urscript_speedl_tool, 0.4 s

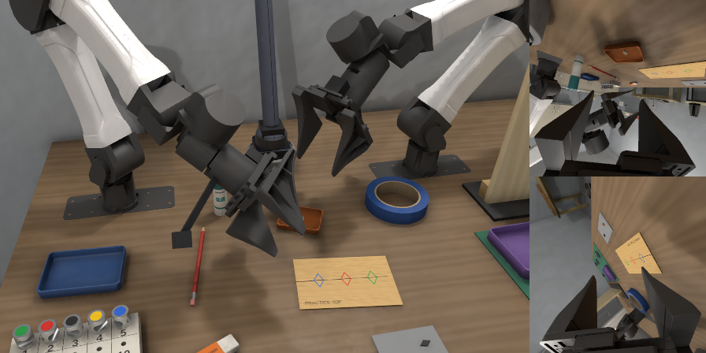R 24 448 490, 79 55 -26, -47 82 32, 75. L 90 440 676, -59 57 -58, 70 0 -72, 75. Camera 546, 0 57 82, 100 1 0

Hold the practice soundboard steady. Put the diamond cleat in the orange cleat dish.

halt
